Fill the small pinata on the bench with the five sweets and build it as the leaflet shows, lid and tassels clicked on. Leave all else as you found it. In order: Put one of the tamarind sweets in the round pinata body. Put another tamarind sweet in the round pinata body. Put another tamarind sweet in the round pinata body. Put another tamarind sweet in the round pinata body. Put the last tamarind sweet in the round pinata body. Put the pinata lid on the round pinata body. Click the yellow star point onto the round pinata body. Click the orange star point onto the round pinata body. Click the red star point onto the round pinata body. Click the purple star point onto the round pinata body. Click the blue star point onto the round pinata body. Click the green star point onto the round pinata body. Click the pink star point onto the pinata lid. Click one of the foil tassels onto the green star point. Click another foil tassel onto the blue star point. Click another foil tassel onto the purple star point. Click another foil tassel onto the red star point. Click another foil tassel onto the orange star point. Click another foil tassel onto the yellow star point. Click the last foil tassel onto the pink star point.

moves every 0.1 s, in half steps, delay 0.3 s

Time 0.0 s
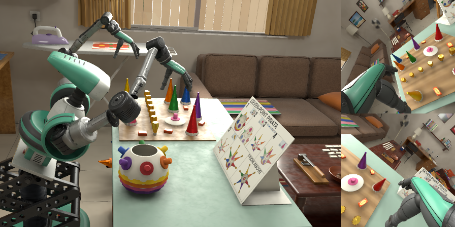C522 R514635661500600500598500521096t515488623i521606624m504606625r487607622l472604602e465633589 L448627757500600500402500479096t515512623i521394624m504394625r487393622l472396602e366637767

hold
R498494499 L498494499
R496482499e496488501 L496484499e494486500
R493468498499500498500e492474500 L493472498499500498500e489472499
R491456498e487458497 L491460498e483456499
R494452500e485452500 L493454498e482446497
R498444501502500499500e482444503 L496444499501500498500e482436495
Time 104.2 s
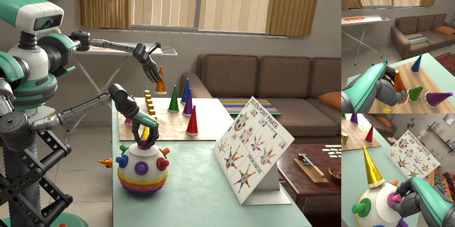C522 R486655559498600500588502547014t516531624i522562626m504559625r488554622l472556609e391631520 L494653748556581485502480402026t515475624i521435625m504432626r488439622l472437609e386610756

R501500502500458500500 L496476372475524501500
R501500502500466500500t500514496m500495498 L500482373475524501500
R501498502500476500500t500515496 L506480374473522499500
R500498500500496500500 L513484374473522499500
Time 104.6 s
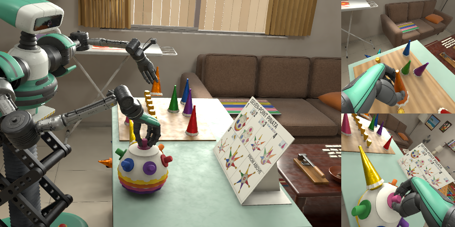C522 R486655559498600500570501572014t515531624i522561626m504559625r488554622l472556609e395630523 L491647721552577464489464407026t515475624i521436626m504433626r488440622l472438609e389610756

R500498500500512500500 L516486373475524501500
R500500500500514500500 L521488374475524501500
L525492375475522499500
L530494377473520499500
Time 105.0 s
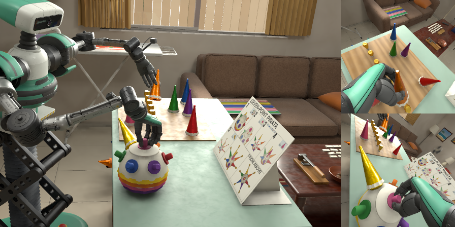C522 R486655560498600500561501579014t515531624i522561626m504559625r488554622l472556609e396630524 L493644694545569443475448418026t515475624i521436626m504433626r488440622l472439609e400609753

L535496378475522499500
L538500377475522501500
L540504377477520500500e573502450
L543508378477518498500
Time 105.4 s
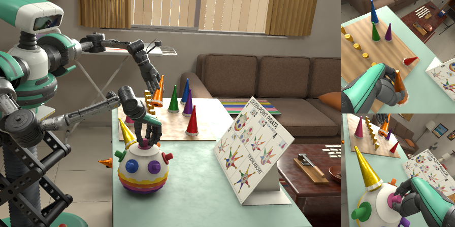C522 R486655560498600500565501576014t515531624i522561626m504559625r488554622l472556609e396630523 L498642668535557425463435433026t515475624i521436626m504433626r488440622l472439609e415610746

L545510379479518498500m500508497
Rt502517494i499488496m500494497 L543516380479518500500
L539522379481516499500
L531532379481514499500e555522420
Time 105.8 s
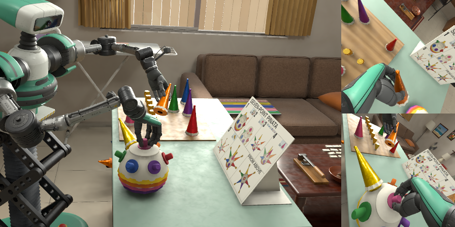C522 R486655560498600500565501576014t515531624i522561626m504559625r488554622l472556609e396631523 L506643642523543413455425451026t515475624i521436626m504433626r488440622l472439609e431611734

L521540380483514499500e546524421
L503546393485512498500e533528433
L488546412489508499500e524526445
Rt502515496i499489497m501495498 L484534444494504500500
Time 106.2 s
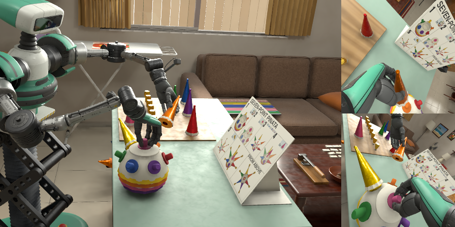C522 R486655560498600500565501576014t515531624i522561626m503559625r488554622l472556609e396630523 L512647616512531406450420467026t515475624i521436626m503433626r488440622l472439609e443616718

Rt502513496i499490497m501496498 L488520470
L495508489
hold
hold
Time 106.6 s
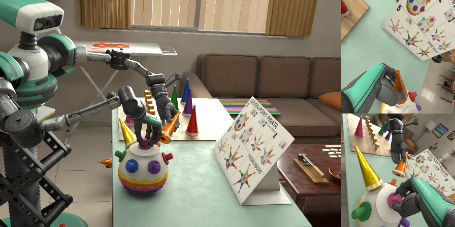C522 R486655560498600501565501576014t515531624i522561626m504559625r488554622l472556609e396631523 L510655600506524403448418476026t515475624i521436626m503433626r488440622l472439609e446620710

hold
L494500500503500497500
L487502497507502496500
L486504496
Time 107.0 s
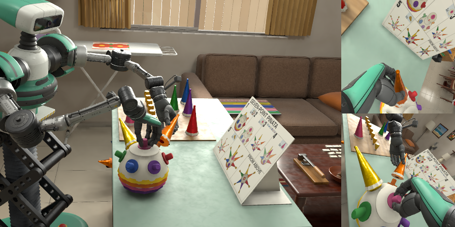C522 R486655560498600500565501576014t515531624i522561626m504559625r488554622l472556609e396631523 L510656599506524403448418476026t515475624i521436626m503433626r488440622l472439609e446620710

L490506493
L493506490
L492508488
L492510486
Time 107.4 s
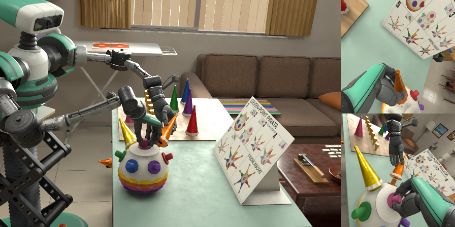C522 R486655560498600501565501576014t515531624i522561626m504559625r488554622l472556609e396631523 L508656598506527404446420474026t515475624i521436626m503433626r488440622l472439609e446620710

L491510484t501481495i499512496m501509496
L491510482
L491510482
L489510484
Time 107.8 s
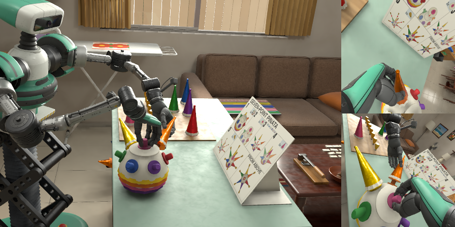C522 R486655560498600500565501576014t515531624i522561626m504559625r488554622l472556609e396631523 L506658595506527404446420474025t515475624i521436626m503433626r488440622l472439609e447621708

L492508486
L495506491
L496504495
R500498500t503515496
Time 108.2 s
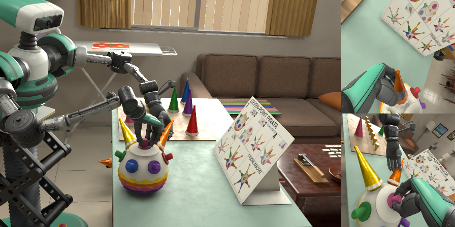C522 R486655560498600500565501576014t515531624i522561626m504559625r488554622l472556609e396631523 L505660592506527404446420474025t516475624i520436625m504434625r488440622l472439609e447622706

Rt503517495i499489496m500495498
Rt502514496i499491497m500496498 Lt500485496i500508497m500505498
Rt500505499i500497499m500499500 L498506501499500502500t500495499i500503499m500502499
R500498500500504500500t500499500i500501500m500501500l500501500 L501508502495500504500t500501500i500499500m500499500r500499500
R500498500500512500500t500499500i500502500m500502500r500502500l500502500 L502510506491500505500t500501500i500499500m500499500r500498500l500498500
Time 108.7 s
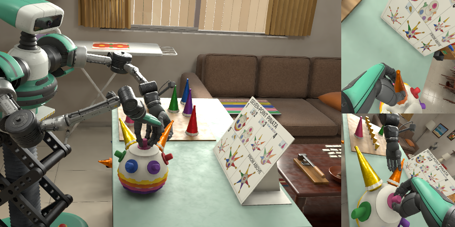C522 R486655560498600500565501576014t515530624i522560626m504559625r488554622l472556609e396631523 L504660592506527404446420474026t516476624i520436625m504434625r488440622l472439609e447622705

R500500500500520500500t500498500i500502500m500502500r500503500l500503500 L503508510491500505500t500501500i500497500m500498500r500497500l500497500
R500500500500532500500t500498500i500502500m500503500r500504500l500503500e481496484 L505502517493500504500t499501500i500497500m500497500r500497500l500496500
R500498500500544500500t500495500i500507500m500507500r500507500l500507500 L508492529499500502500t499503499i500492500m500494500r500493500l500493500
R498496501500548500500t500490500i499512499m500512500r500515500l500514500 L512476559508496498500t498509499i500487500m500489500r500487500l499485501
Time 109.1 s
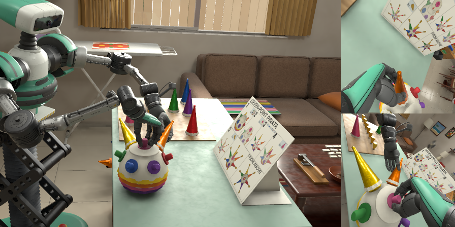C522 R486655560498600500570501571018t515528624i522563626m504561625r488556622l472558609e395631522 L505661593506522403449417478031t517479625i521435625m504433625r488438622l472437609e447624707

R498498501500550500500t500490500i499512499m500513500r500519500l500514501 L519460590517492495500t498515499i500483500m500485500r500482500l498479500e482464555
R498498501498550501500l500512500 L523454612527488492500t499513500i500485500m500485500r500485500l500483500e479452558
R499498502498550501500i500503500r500507499l500508499 L525454620537484490500t500507500r500486500l502491499e477450552
R500498500500550500500 L528458621546480487500
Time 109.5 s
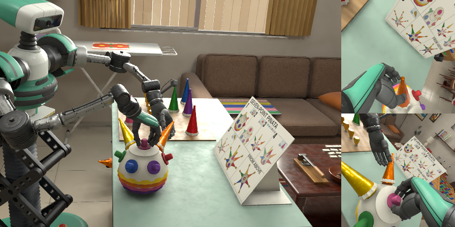C522 R486654560498600501590501544037t515520624i521573625m503572625r487570622l472570610e391630519 L508658604509527404449419473051t515487624i521422625m504422625r488426622l471422610e444620715

R500500500500550500500 L529464621553476487500
R500500500500550500500 L532474622554474487500
R501498502500548500500 L534484623554474487500e488470516
R501498502498540501500 L536492623554474485500
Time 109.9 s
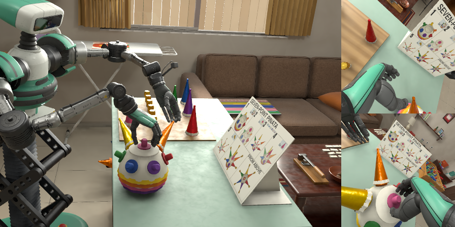C522 R486654560498600500600502509044t515517624i521576625m503576625r487577621l472578609e391630519 L514650630524553419449436443067t515494624i521413625m504412625r488412622l473413609e440611724

R501498502498528501500 L538496620554474485500
R500500500500516500500 L538506620553476487500
L541512617549478489500e499496502
L541528603540480489500e503502497
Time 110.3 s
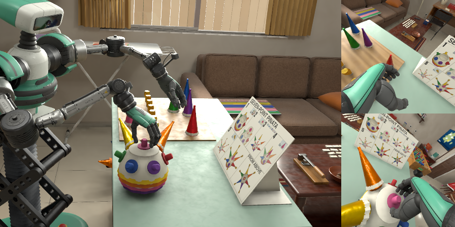C522 R486654560498600500598502480044t515517624i521576625m503576625r487577621l472578609e393630521 L522649656543575449457468416067t515495624i521413625m504412625r488412622l473413609e438607726

L540540582533484491500e506508492
L527538546519490495500
L515528517
L504518501
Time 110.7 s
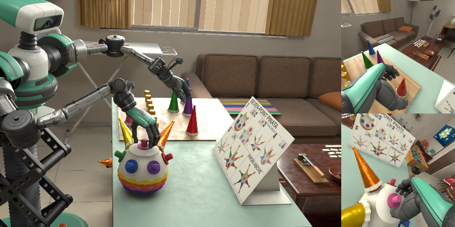C522 R486654560499600500597501478044t515517624i521576625m503576625r487577621l472578609e394630521 L530655679553582479467497406067t515494624i521413625m504412625r488412622l473413609e438608726

hold
hold
hold
R498500499t500506500i500495500m501495500r500495500l501493500 L504518499t500492500i500506500m500505500r500504500l500505500
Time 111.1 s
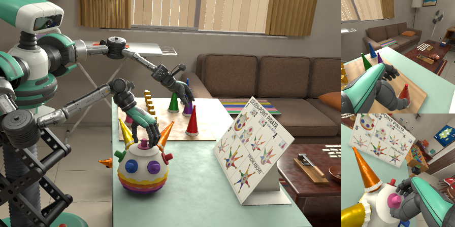C522 R486654560499600500597501478044t515517624i521576625m503576625r487577621l472578609e394630522 L532658681555582482469500405067t515494624i521413625m504412625r488412622l473413609e438609725

R498502499 L512538499500502500500
Rm500495500 L516554498r500504500l500505500
Rt500504500i500496500m500495500r500496500l500495500 L517558495t500495500i500505500m500505500r500505500l500505500
Rt500504500i500496500m500495500r500496500l500495500 L517558493t500496500i500505500r500505500l500505500
Rt500504500i500496500m500495500r500496500l500495500 L517554495t500496500i500505500m500505500r500505499l500505500e513516478
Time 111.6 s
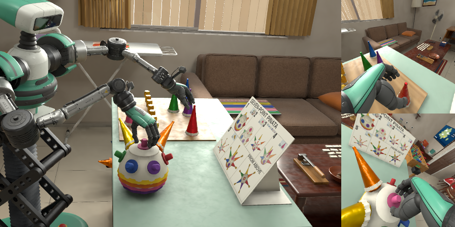C522 R486654560499600500597501478037t515521624i521573625m504573625r487573621l473573609e393630521 L533662681554582482469500405058t515489624i521417625m504416625r488415622l473417609e439610724

Rt500504500i500496500m500495500r500496500l500495500 L513544496t500497500i500505500m500504500r500505499l500505500e511510480
Rt500504500i500496500m500495500r500496500l500496500 L510530497t500497500i500505500m500504500r500505500l500505500
Rt500504500i500496500m500495500r500496500l500496500 L504516499t500497500i501505500m500504500r500505500l500505500
Rt500505500i500496500m500495500r500496500l500496500 Lt500497500i501505500m500504500r500505500l500505500
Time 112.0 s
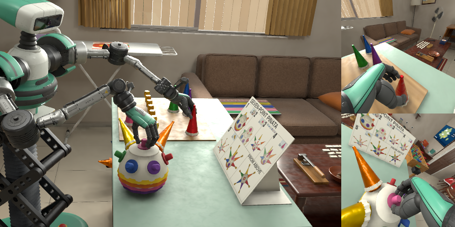C522 R486655560499600500597501478026t515526624i521568625m504566625r488568621l473567609e393630521 L538676680554582482468500405046t515484624i521423625m504421625r488421622l473423609e442615719

Rt500505500i500496500m500495500r500496500l500496500 Lt500497500i500505500m500504500r500505500l500505500
Rt500500499i500495500m500499500r500496500l500496500 Lt500497500i500504500m500504500r500505500l500505500
Rt500504499i500499500m500498499r500494500 Lt500497500i500505500m500504500r500505500l500505500
Rt501512496i500496498m500497498 Lt500497500i500505500m500504500r500505500l500505500
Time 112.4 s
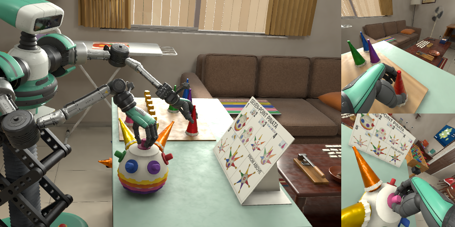C522 R486654560499600500597501478018t515529625i521564625m504561625r488564621l473562609e393630521 L539679679554582482468500405039t515481624i521428625m504425625r488426621l473429609e443616718

Rt502519494i499493497m500495497 L500498500t500496500i500505500m500504500r500505500l500505500
Rt502515496i499494498m500496498 Lt500501500i499500500m500504500r500505500l500505500
Rm500495498 Lt499500500i500501500m500499500r500504500l500503500
R500498500500490500500i500493498 L500490500t500492499i500504499m500501500r500503500l500498500
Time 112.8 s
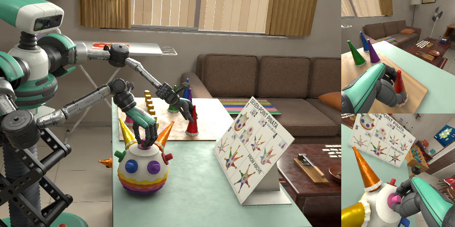C522 R486654560498600500598501478015t515531624i521562625m504561625r488557621l472559609e393630521 L538679679554582482468500405031t515478624i521434626m504431625r488433621l473436609e443616718

R499498498500480500500t501513496 L499478496t501483497i500508498m500502499
R499498498500466500500 L491460475492504500500t502485497
R500498500500456500500 L483450453482508503500t502486497i499510497m500506498r500502500l500501500
R498498501500452500500 L476450430473512508500i499511497
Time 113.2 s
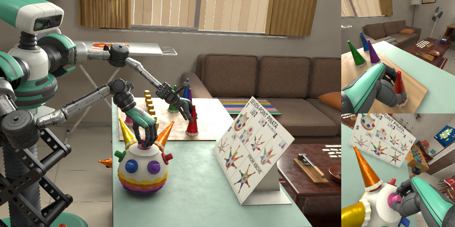C522 R486654560498600500598502482015t515532624i521562625m503561625r488557621l472559609e393630521 L539678679554582482468500405029t515477624i521435626m504431625r488438621l473438609e443615718

R498498501502452499500t499514495i499492497 L470458413467516509500e497484505
R500498500502452499500t498512497i499492498 L467464405463518510500t501487497e497488505
R500498500499452498500t498514495i499491497 L467468403460520511500t501485496e497494505
R500498500499454498500t498512497i500492498 L467474403458522512500t501483496i500511497m501506499e499502502
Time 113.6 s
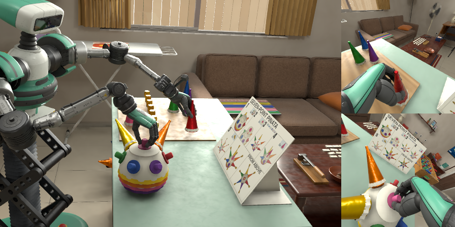C522 R486654560498600499600502509014t517532624i521563625m503560625r488557621l472559609e391630519 L535669670551581470464489407026t515475624i521436625m504432625r488439622l472438609e442613720

R499498498500456500500 L469474403455522510500t501481495i500512496m501507498e499504502
R498498501500458500500t497511496 L467478403455522510500r500502499e500508500
R498500501500460500500t498514495i499491497m501495498 L467480403455522510500t502480494i499513496m500508497r500502499l500501500e503512495
R500500500500460500500t497512496i499492497 L466478401456522512500t502480495e504514491
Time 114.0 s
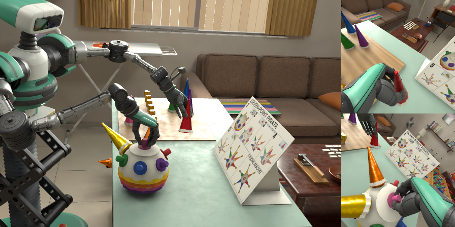C522 R486654560499600500589501545014t516532624i521563625m503560625r488557621l472559609e391630520 L527662646538570439453458422026t515475624i521436626m504432625r488440622l472438609e442612720

R499498498500462500500 L466480401458522512500e508518483
R500498500500468500500 L466484399459520509500e512520476
R500498500500478500500 L466490399463518508500
R500498500500496500500 L465496406469516509500
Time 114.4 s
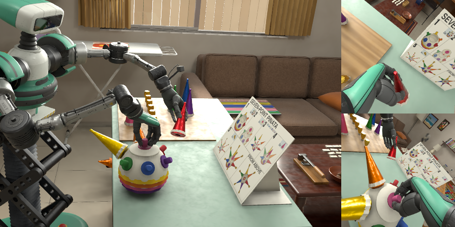C522 R486654560499600500572501569014t516532624i521563625m504560625r488557621l472559609e394630522 L520656625522549416447433447025t515475624i522437625m504432625r488441621l472439609e443615718

R500498500500512500500 L469502419477512506500
R498498501500514500500 L477508446487506504500
L484510473494502502500
L493506491
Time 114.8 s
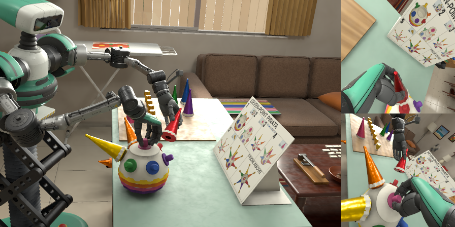C522 R486654560499600500564501576014t515532624i521562625m504560625r488557621l472559609e395630523 L513654604509528404447420472025t515475624i521437625m504432625r488441621l472439609e445620711

hold
L500500500
hold
hold
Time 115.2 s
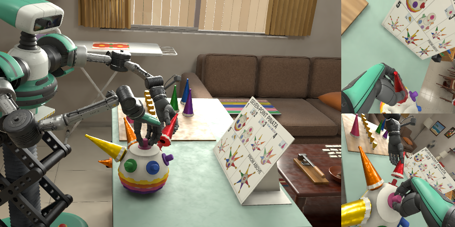C522 R486654560499600500568501573014t514532624i521562625m504561625r488557621l472559609e395630522 L510655599507524403448418476025t515475624i521437625m504432625r488441621l472439609e446621710

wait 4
L505500496503508503500
L510500491505514505500
L513500486508518506500
L511502489508518506500
L503502489504512505500
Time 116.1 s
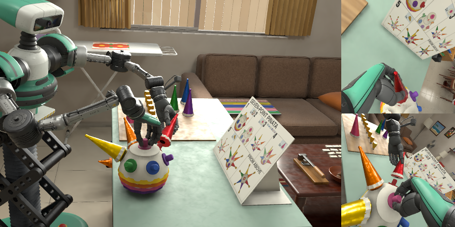C522 R486654560499600500568501573014t514532624i521562625m504561625r488557621l472559609e395630522 L511656598503526403448418477025t515475624i521437625m504432625r488441621l472439609e447621707

L497504490
L493506491
L491506490e501494498
L490508486
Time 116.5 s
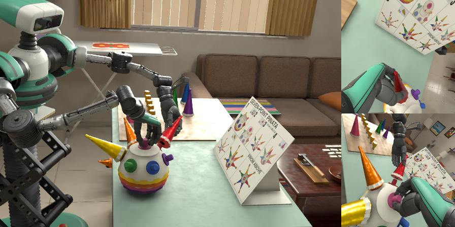C522 R486654560499600500568501573014t514532624i521562625m504561625r488557621l472559609e395630522 L512656596492529405449417479025t515475624i521437625m504432625r488441621l472439609e448621702

L489508484
L489510482
L489510484
L487510485
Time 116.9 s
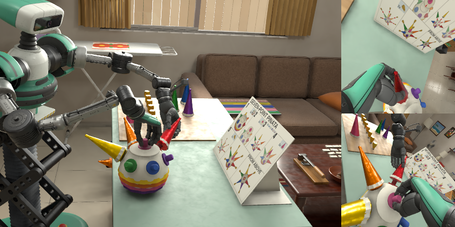C522 R486654560499600500568501573014t514532624i521562625m504561625r488557621l472559609e395630522 L510658593492529405449417479025t515475624i521437625m504432625r488441621l472439609e449621701

L490510486
L493506491
Lt501479494r500500501
Rt500513496
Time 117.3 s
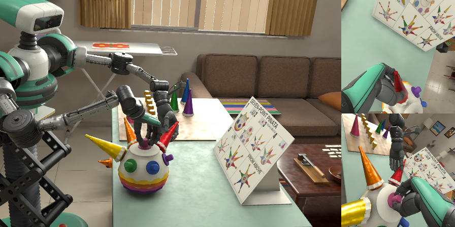C522 R486654560499600500568501573014t514532624i521562625m504561625r488557621l472559609e395630522 L508660590492529405449417479025t516475624i521437625m504432625r488441621l472439609e449622700

Rt500515495i499492497m501494497
R500498500t500509498i500495499m501496499 Lt501484496i499509497m501505498r500501500
Rt500503500i500498500m500499500 L498506499499500502500t500495499i500503499m500502499
R500498500500504500500t500499500i500501500m500501500r500501500 L501508502495500505500t500501500i500499500m500499500r500500499l500499500
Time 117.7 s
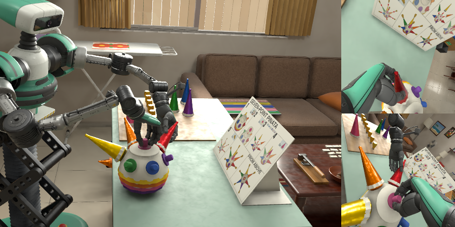C522 R486654560499600500568501573014t514532624i521562625m504561625r488557621l472559609e395630522 L508660590493529405449417479025t516475624i521437625m504433625r487441622l472439609e449622700

R500498500500512500500t500499500i500502500m500502500r500502500l500502500 L504510505491500507500t500501500r500498500l500498500
R500498500500520500500t500499499r500503500l500503500 L505508509491500507500t500501500i500497500m500497500r500497500l500497500
R500498500500532500500t500498500i500502500m500502500r500503500l500504500 L506502515493500504500i500497500m500497500r500496500l500497500
R500500500500542500500t500494500i500506500m500507500r500507500l500508500 L510492528t499503499i500493500m500494500r500492500l500493500
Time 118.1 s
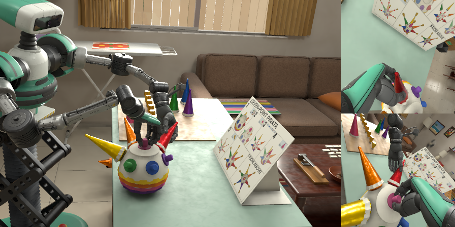C522 R486654560499600500571501571018t514530625i521563625m504562626r488557621l472559609e394630522 L508661590492526404451415482029t516479625i522436625m504432625r487441621l472438609e449624700

R500500500500548500500t500489500i500512500m500512500r500510500l499515501 L520476559503502497500t499509499i500487500m500489500r500483500l500484500
R500498500500550500500t500489500m500512500r500516500l499515500e489492489 L529464588509504493500t499515499i500483500m500485500r500484501l500479500
R501498502500550500500r500512500l500511500 L534458607511506489500t499513500i499484500m500486500r500482500l500483500
R501498502500550500500 L532460616515508486500m500492500r500487500l501491500e481472557
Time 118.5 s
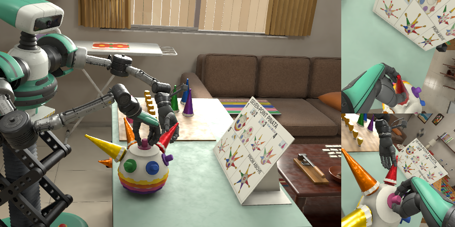C522 R486654559499600500587501548029t514525624i521570625m504569626r488564621l472568609e391630520 L510660596491524403452414483040t516482624i522429625m504426625r487432621l472430609e447624704

R501500502500550500500t501499500 L529466621516510483500t500502501l501497500e478472556
R500498500500550500500 L528470621518512483500l501498500e475476553
R501498502498550501500 L526478624521512480500t500499500l500497499
R501498502498548501500 L524480624521512480500
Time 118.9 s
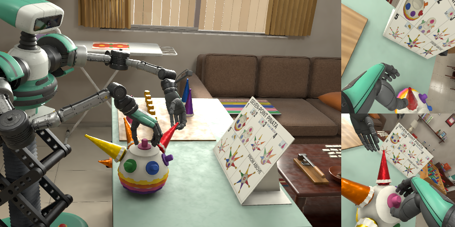C522 R486654560499600500599501514044t514517624i521576625m504577626r487576621l472579609e391629519 L517652620489534407443421478067t515495624i521413625m504413625r487413622l473413610e443619716

R501498502500538500500 L522484625523512479500
R500500500501528502500 L520488625523512477500
R500500500501516502500 L518490624525514477500
L518494624525514477500e469484538
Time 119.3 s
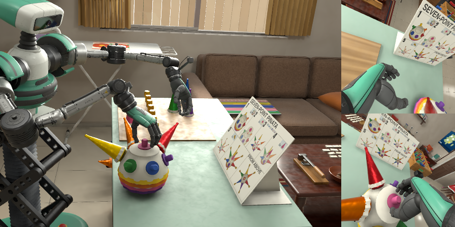C522 R486654560499600500598501481044t515517624i521576625m504577626r487576621l472579609e393629521 L522649646487550414430434472066t515494624i521413625m504413625r487412622l473413610e438616726

L518494624525512477500
L516496624525512477500
L516496624525512477500
L514498625523512477500
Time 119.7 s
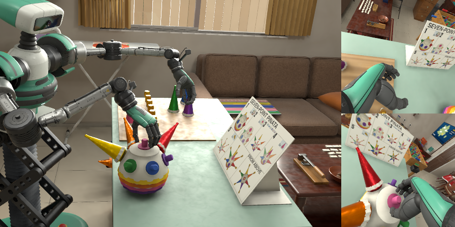C522 R486654560498600500596502474044t515517624i521576625m504577626r487576621l472579609e394629522 L526648669489564424419450470066t515494624i521413625m504413625r487412622l473413610e433614732

L515500627523512477500
L514502625523512479500
L516502624523512479500
L514506625521510480500
